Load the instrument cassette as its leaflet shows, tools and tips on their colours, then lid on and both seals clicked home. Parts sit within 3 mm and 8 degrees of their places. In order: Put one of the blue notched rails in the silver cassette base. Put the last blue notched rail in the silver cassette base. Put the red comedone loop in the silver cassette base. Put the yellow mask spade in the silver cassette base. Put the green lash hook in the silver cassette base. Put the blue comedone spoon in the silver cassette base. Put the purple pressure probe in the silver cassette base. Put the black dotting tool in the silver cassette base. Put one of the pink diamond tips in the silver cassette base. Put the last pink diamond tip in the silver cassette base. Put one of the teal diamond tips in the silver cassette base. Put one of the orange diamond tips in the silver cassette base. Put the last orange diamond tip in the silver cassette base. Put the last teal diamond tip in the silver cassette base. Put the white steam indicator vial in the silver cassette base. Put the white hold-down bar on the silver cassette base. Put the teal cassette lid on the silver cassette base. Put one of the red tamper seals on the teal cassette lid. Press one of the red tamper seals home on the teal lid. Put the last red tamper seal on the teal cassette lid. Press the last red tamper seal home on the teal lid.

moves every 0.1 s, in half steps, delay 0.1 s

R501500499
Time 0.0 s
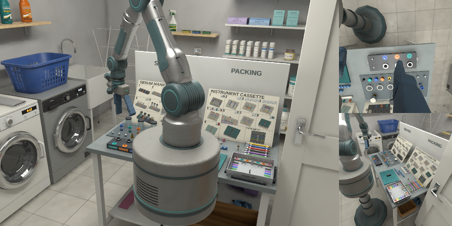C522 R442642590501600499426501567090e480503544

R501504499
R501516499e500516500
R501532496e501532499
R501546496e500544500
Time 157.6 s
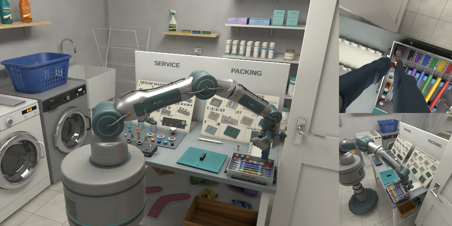C522 R625689562507598517465518408013e536585534

hold
hold
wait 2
R499498501
hold
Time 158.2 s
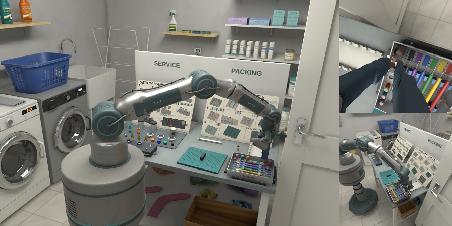C522 R625689562508598517465519408013e536584534

hold
hold
R497510497
R495518493
R495522493
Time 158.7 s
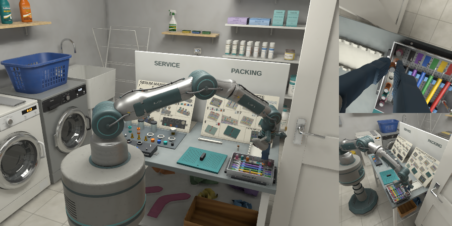C522 R625690562508598517465519408013e536585534

R496516496
R497514497
R499510499
R497506500
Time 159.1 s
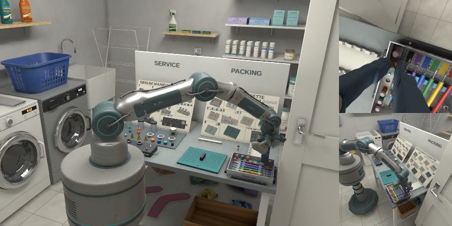C522 R625694561508598517465519408013e537587533

hold
hold
hold
R497500500500502500503
hold
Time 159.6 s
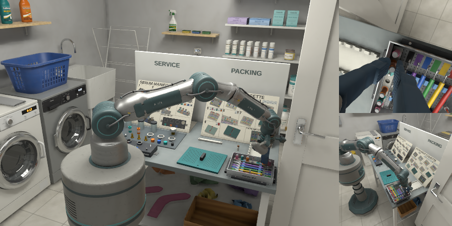C522 R625694561508598517465519408013e537587533

R497498500500500500500
R497484500
R493470496500502500500
R467460489499514501500
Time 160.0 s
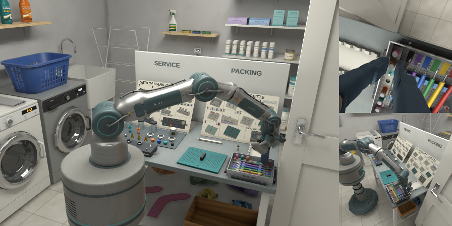C522 R625693561507598517465519408016e537586533

R437458481496526502500
R407458475494538503500
R388464469496546504500
R381468465495550506500
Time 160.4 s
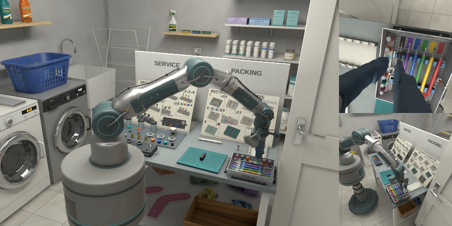C522 R613685558509599514449517416016e529569532

R381472465493552507500
R379472466495552509500
R379472466495550509500
R378472465496550510500
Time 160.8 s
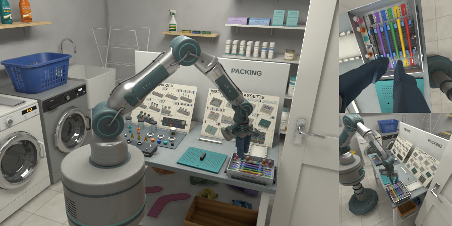C522 R589678551510599507421512440016e515548531

R379472466496550510500
R381472465498552509500
R379472466499552510500
R382476466499550510500
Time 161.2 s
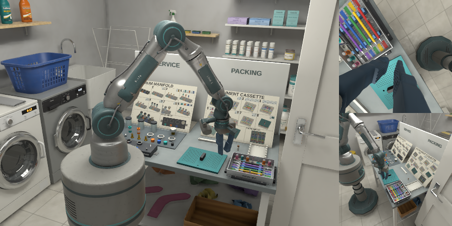C522 R563672544507600502404507473016e500534528

R392482470499546510500
R417494479499534510500
R445504486499522507500
R474508493499512504500
